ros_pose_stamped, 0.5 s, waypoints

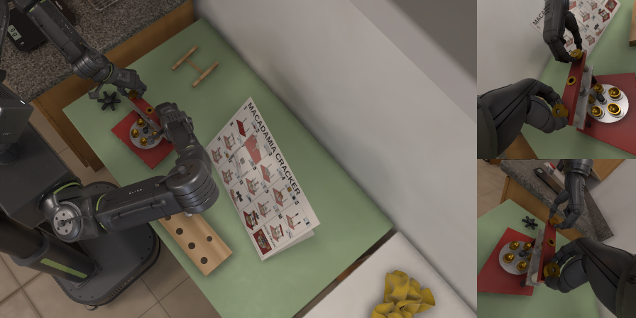R 431 -64 168, 1 -1 -100, 31 95 0, 22, tips 13 21 104, 20 56 106, 5 55 105, -8 34 51, -17 33 46. L 417 79 167, -1 1 -100, -79 61 1, 21, tips 13 -23 104, 21 -55 105, 6 -57 105, -8 -34 51, -17 -33 46. Base. Camera 155 -612 1550, 25 21 -94, 74 -67 4
right_pose: {position: {x: 0.4315, y: -0.0644, z: 0.1676}, orientation: {x: 0.157, y: 0.988, z: -0.003, w: 0.004}}
right_gripper: {position: 0.0220}
right_thumb: {thumb_x: 0.0129, thumb_y: 0.0212, thumb_z: 0.1043}
right_index: {index_x: 0.0199, index_y: 0.0561, index_z: 0.1057}
right_middle: {middle_x: 0.0053, middle_y: 0.0555, middle_z: 0.1048}
right_ring: {ring_x: -0.0082, ring_y: 0.0341, ring_z: 0.0514}
right_little: {little_x: -0.0173, little_y: 0.0333, little_z: 0.0464}
left_pose: {position: {x: 0.4165, y: 0.0786, z: 0.1673}, orientation: {x: -0.441, y: 0.898, z: 0.007, w: 0.001}}
left_gripper: {position: 0.0211}
left_thumb: {thumb_x: 0.0131, thumb_y: -0.0227, thumb_z: 0.1042}
left_index: {index_x: 0.0206, index_y: -0.0553, index_z: 0.1053}
left_middle: {middle_x: 0.0058, middle_y: -0.0574, middle_z: 0.1048}
left_ring: {ring_x: -0.0085, ring_y: -0.0339, ring_z: 0.0509}
left_little: {little_x: -0.0174, little_y: -0.0334, little_z: 0.0460}
base: {forward: 0.0000, left: 0.0000, turn_left: 0.000}

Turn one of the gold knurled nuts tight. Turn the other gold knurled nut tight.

right_pose: {position: {x: 0.4309, y: -0.0647, z: 0.1692}, orientation: {x: 0.333, y: 0.943, z: 0.000, w: -0.001}}
right_gripper: {position: 0.0073}
right_thumb: {thumb_x: 0.0146, thumb_y: 0.0328, thumb_z: 0.1010}
right_index: {index_x: 0.0189, index_y: 0.0502, index_z: 0.1038}
right_middle: {middle_x: 0.0054, middle_y: 0.0521, middle_z: 0.1039}
right_ring: {ring_x: -0.0082, ring_y: 0.0341, ring_z: 0.0488}
right_little: {little_x: -0.0174, little_y: 0.0333, little_z: 0.0438}
left_pose: {position: {x: 0.4179, y: 0.0798, z: 0.1677}, orientation: {x: -0.267, y: 0.964, z: 0.002, w: -0.001}}
left_gripper: {position: 0.0062}
left_thumb: {thumb_x: 0.0127, thumb_y: -0.0366, thumb_z: 0.1002}
left_index: {index_x: 0.0194, index_y: -0.0483, index_z: 0.1038}
left_middle: {middle_x: 0.0054, middle_y: -0.0500, middle_z: 0.1021}
left_ring: {ring_x: -0.0084, ring_y: -0.0348, ring_z: 0.0473}
left_little: {little_x: -0.0178, little_y: -0.0344, little_z: 0.0433}
base: {forward: 0.0000, left: -0.0001, turn_left: 0.000}
